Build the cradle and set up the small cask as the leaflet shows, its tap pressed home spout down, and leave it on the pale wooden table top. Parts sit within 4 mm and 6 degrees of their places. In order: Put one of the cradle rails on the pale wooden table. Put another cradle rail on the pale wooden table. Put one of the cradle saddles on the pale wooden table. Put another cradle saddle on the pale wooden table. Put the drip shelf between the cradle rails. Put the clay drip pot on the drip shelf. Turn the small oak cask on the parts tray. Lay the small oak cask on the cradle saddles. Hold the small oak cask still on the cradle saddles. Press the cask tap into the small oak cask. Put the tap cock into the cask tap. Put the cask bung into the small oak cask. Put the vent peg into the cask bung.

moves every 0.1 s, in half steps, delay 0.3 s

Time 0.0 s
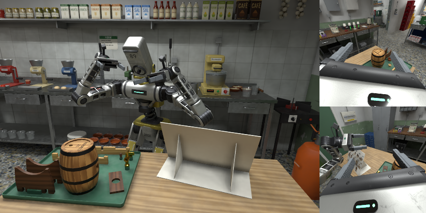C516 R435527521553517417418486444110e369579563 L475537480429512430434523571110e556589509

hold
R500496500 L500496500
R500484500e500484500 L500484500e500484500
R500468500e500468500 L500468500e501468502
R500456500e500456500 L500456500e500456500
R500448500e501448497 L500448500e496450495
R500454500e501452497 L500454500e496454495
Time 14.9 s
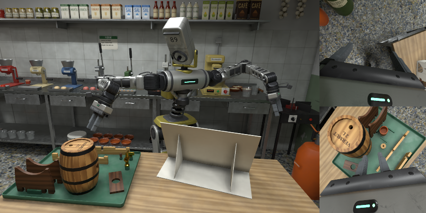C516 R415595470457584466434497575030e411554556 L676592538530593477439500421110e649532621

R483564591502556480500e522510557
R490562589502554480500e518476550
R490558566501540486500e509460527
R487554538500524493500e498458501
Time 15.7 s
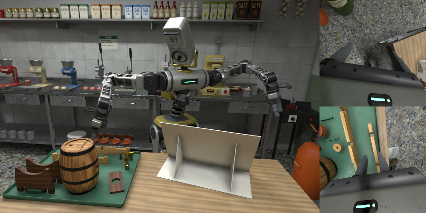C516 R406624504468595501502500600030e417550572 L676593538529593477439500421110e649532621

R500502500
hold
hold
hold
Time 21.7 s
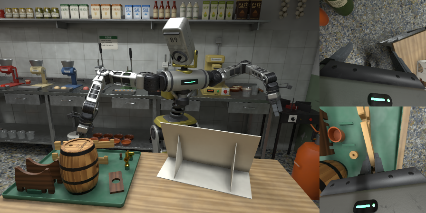C516 R392623486470595494482500598012e411544556 L676592538530593477439500421110e649533621

R519424422500444500500e495504459
R525426420500444500500e494512455
R530426420498444501500
R537430421498444501500
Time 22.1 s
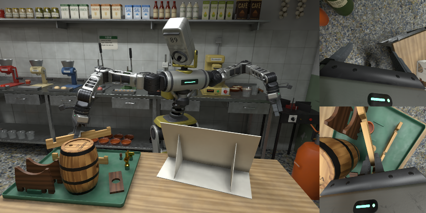C516 R396605468475595482441500581012e411541550 L676592538530593477439500421110e649533621

R543436422500446500500
R551448429500452500500
R558462441500456500500
R560480456498462501500
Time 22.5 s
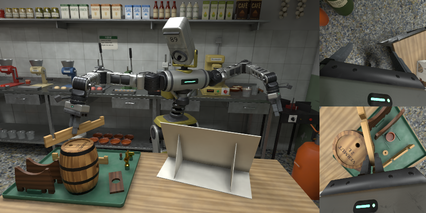C516 R402591453484595474415500553012e410542539 L676592538530593477439500421110e649532621

R563498468498466501500
R578514475500462500500
R596526479500456500500
R605534481500454500500
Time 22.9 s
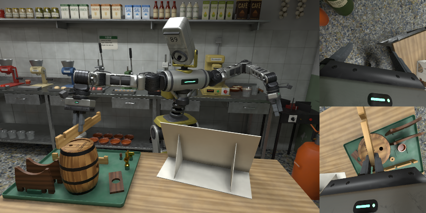C516 R415582438494595470402500518012e411543526 L676592538530593477439500421110e649532621

R605538485499454498500
R603542486499456498500
R601542487500458500500
R602544489500458500500
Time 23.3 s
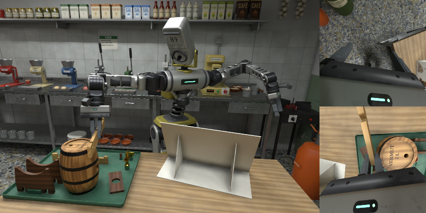C516 R437589433504595470401499485012e412544519 L676592538530593477439500421110e649532621

R602546492500458500500
R599546491500460500500
R599546491500462500500
R600548493502462499500
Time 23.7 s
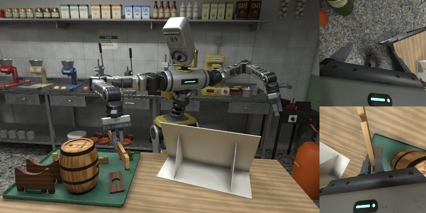C516 R460599431514595473412500453012e416546510 L676592538530593477439500421110e649532621

R599550496500462500500e540520445
R597550497499464498500e545518446
R596548498499466498500
R595552500500466500500
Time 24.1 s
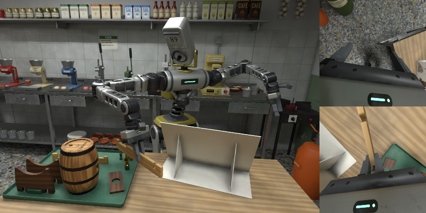C516 R482610429522595479430500429012e423551497 L676592538530593477439500421110e649532621

R593554501500466500500
R589554506500468500500
R579554509500470500500
R559548510500476500500
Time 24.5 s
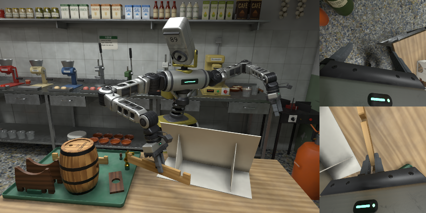C516 R503621428527595485452500412012e434557485 L676592538530593477439500421110e649532621

R537542508499484498500
R518540503
R505538501
R500526500
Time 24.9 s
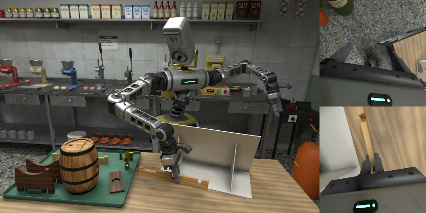C516 R519633429529595491471500404012e446564477 L676592538530593477439500421110e649532621

R498514501
hold
R500502500
hold
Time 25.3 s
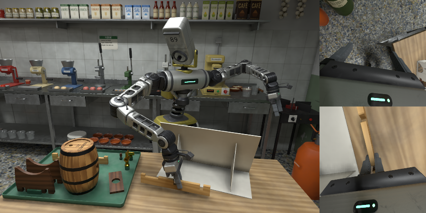C516 R520640430530595492472500404012e449567477 L676592538530593477439500421110e649532621

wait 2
R500508500501498502500
R498514501
R498514501
R500510500
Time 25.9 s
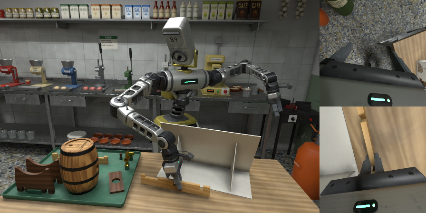C516 R520640430530595492472500404012e449567477 L676592538530593477439500421110e649532621

hold
hold
R500500500
hold
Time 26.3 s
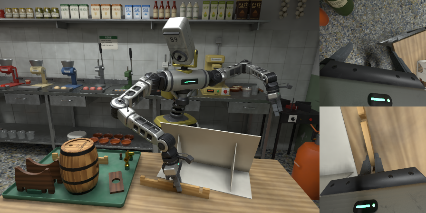C516 R520643430529595492473500404012e450569477 L676592538530593477439500421110e649532621

hold
R500502500500500500516
hold
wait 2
R498488501
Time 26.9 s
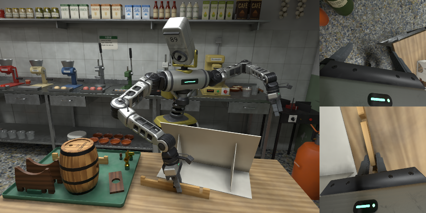C516 R520644430529595492473500404028e450569477 L676592538530593477439500421110e649532621

R496470500
R491452501
R484444505500504500500
R464448509500516500500
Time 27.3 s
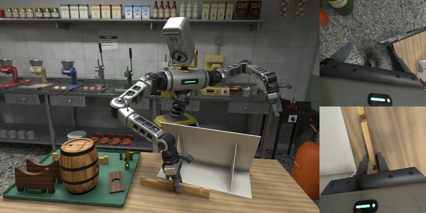C516 R520642430529595492473500404028e450568477 L676592538530593477439500421110e649532621

R435464519500536500500
R413476525499552498500
R403482529499558498500
R401484530500558500503
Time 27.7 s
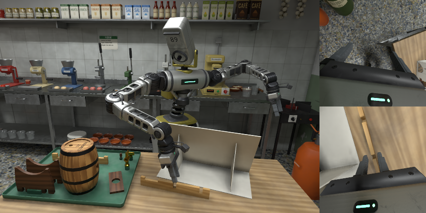C516 R514631432528595489464500407028e444563479 L676592538529593477439500421110e649532621

R404484530500558500500
R405486532499560498500
R407486535500560500500
R416488535500554500500
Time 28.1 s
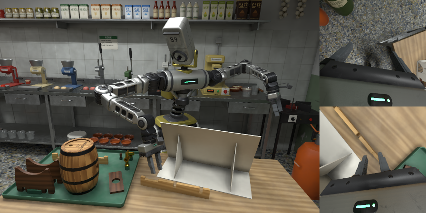C516 R492626438521595477428499431031e427557492 L676592538529593477439500421110e649532621

R431490529500544500500
R434494527500542500500
R426496532500548500500e481480551
R419496536500554500500e480480558
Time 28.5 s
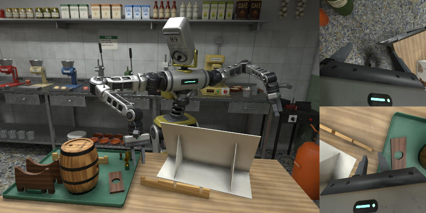C516 R473623446510594469406500467031e417549507 L676592538530593477439500421110e649532621

R414498536500558500500
R413502537500560500500
R413504537498560501500
R413506537498558501500
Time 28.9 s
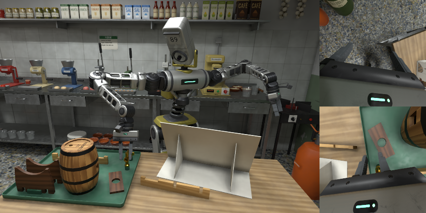C516 R456622454498594467400500505031e413543519 L676592538530593477439500421110e649532621

R414506536500558500500
R416506535500560500500
R416506535499560503500e497494534
R417504537499558503500
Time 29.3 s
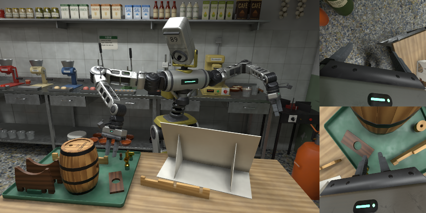C516 R437623462484594470413500549031e411538530 L676592538530593477439500421110e649532621

R418502538500560500500
R421500539500560500500
R423500538501558502500
R423500538501558502500
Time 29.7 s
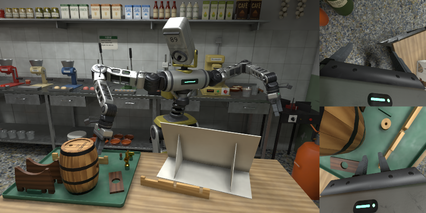C516 R419624470471594480444500583031e410536538 L676592538529593477439500421110e649532621

R423500538501560502500e499504514
R430508531499550503500
R448526521501532502500
R467532510500516500500
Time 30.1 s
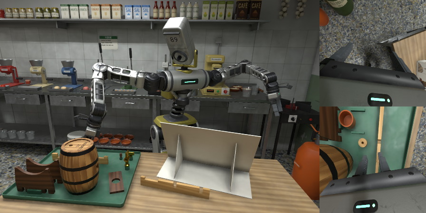C516 R401624479465594496486500599031e411535542 L676592538530593477439500421110e649532621

R484524505
R494514501
hold
hold
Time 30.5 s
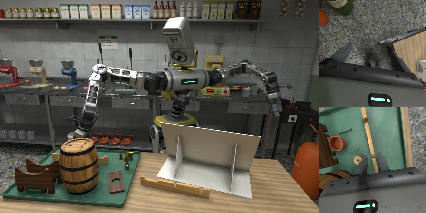C516 R391629483464593503508500600031e410536541 L676592538530593477439500421110e649532621

hold
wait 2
R495518499
R488534500501500502500
R486542499
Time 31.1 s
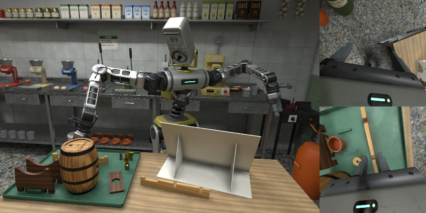C516 R390630483464593503508500600031e410537540 L676592538530593477439500421110e649532621

R484542500
R487534501
R491524501
R496512500
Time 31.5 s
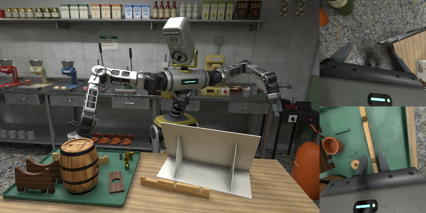C516 R388637483464593504508499600031e410539536 L676592538530593477439500421110e649532621

hold
hold
R500500500500500500469
hold
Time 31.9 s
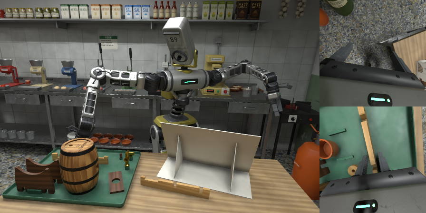C516 R386642484464593504508499600031e410540533 L676592538530593477439500421110e649532621

hold
hold
hold
hold
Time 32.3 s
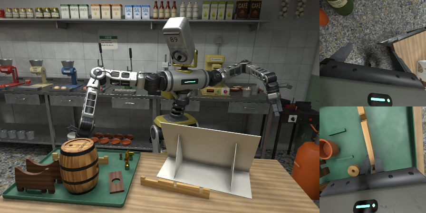C516 R386642484464593503508499600012e410540533 L676592538530593477439500421110e649532621

R500482500e498500517
R500460500
R501438495500494500500
R503422485500484500500
R508412465500470500500
R515410450500456500500
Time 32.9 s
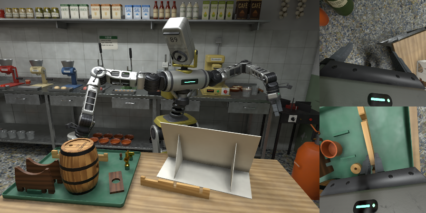C516 R386636483464593503507500600012e410540536 L676592538530593477439500421110e649532621

R520412442500448500500e502490520
R522412439500448500500e501496513
R528414437500448500500e500500500
R533418434500448500500
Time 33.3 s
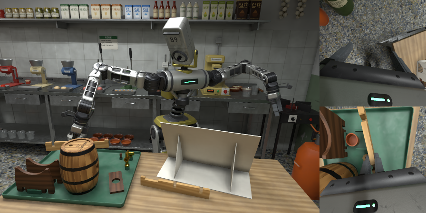C516 R389617475464593493480499598012e411534543 L676592538530593477439500421110e649532621

R541424432500448500500
R549430432500450500500
R556442433498452501500
R560454435498454501500
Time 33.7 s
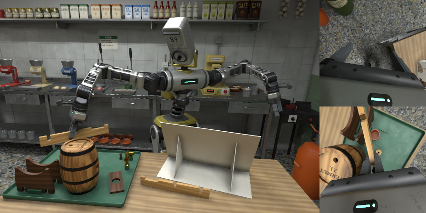C516 R395598460470593480443500582012e411534543 L676592538530593477439500421110e649532621

R557470446500460500500
R553486455500468500500
R563498454500464500500e502524460
R579506449500458500500
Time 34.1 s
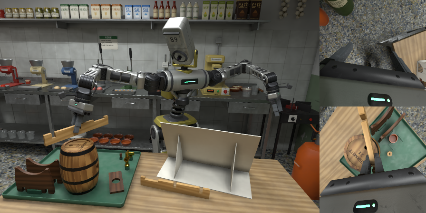C516 R408586446479593470418500557012e411535535 L676592538530593477439500421110e649532621

R590514448499454498500
R594522450499452498500
R595528452500452500500
R597532455500452500500
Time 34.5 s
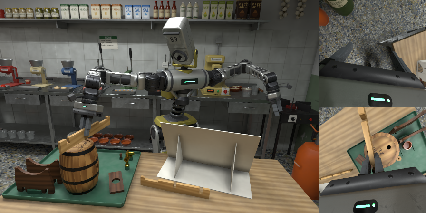C516 R423586435489593465405499530012e411539525 L676592538530593477439500421110e649532621

R597536460500452500500
R594540466500452500500
R586544473499456498500
R577544481499462498500
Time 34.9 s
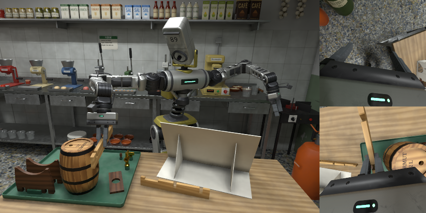C516 R444593424502593464400500493012e415544513 L676592538530593477439500421110e649532621

R565540488500466500500
R559538491500468500500
R569544488500464500500
R583550484500458500500
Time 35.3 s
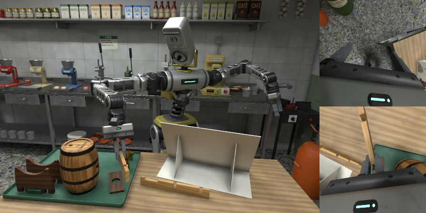C516 R463603419514593466408500461012e420550502 L676592538530593477439500421110e649532621

R589554483500456500500
R590554480497456499500
R591554477497456499500
R591552477500454500500
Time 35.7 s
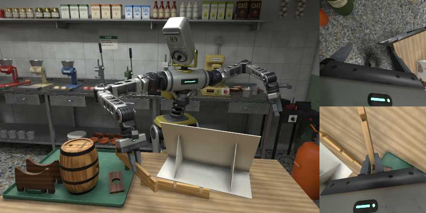C516 R479613415523593473424500436012e427556493 L676592538530593477439500421110e649532621

R590550475500454500500
R587548475500458500500
R570544480498466501500
R549540485498476501500
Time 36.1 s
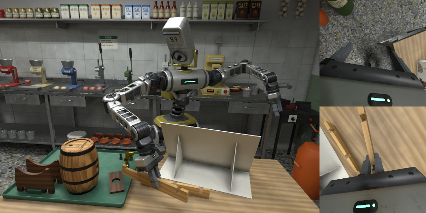C516 R499625410532593482451500413012e441565482 L676592538530593477439500421110e649532621

R525538492499488498500
R508536498
R499526498498500501500
R500514500
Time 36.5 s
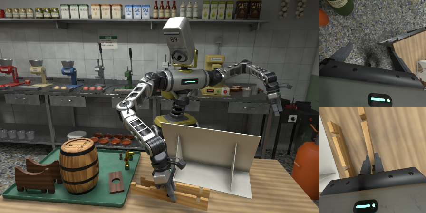C516 R513635406535593490472500404012e458571474 L676592538530593477439500421110e649532621

hold
R498502501
hold
hold
